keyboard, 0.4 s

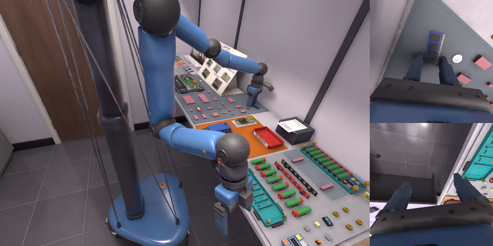R 155 513 269, 16 97 -20, 78 0 63, 94. L 441 589 1041, 0 100 0, -74 0 -67, 38. Base. Camera 602, 2 59 81, 100 -3 0

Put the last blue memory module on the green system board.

L> x12
